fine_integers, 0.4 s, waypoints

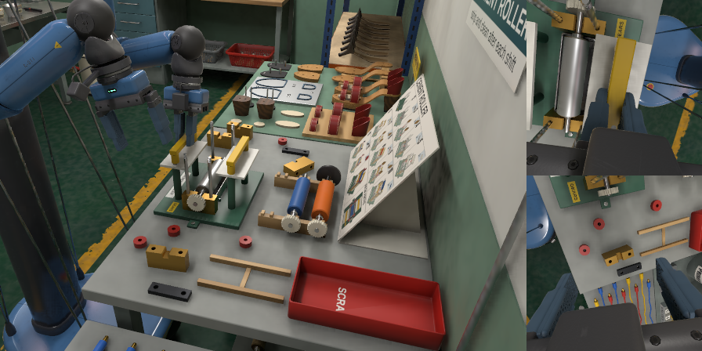R 362 -140 1082, 29 -1 -96, 96 -1 29, 92. L 360 55 983, 0 -26 -97, -100 0 0, 17. Base. Camera 745 -787 1467, -18 82 -54, 97 24 3
36187,-13956,108215,20675,20501,3053,9198,35963,5467,98301,20778,-20828,2786,1669,0,0,0

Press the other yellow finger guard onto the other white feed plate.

36201,-13947,108214,20675,20501,3051,9198,35952,5459,97292,20776,-20830,2794,669,7,0,0
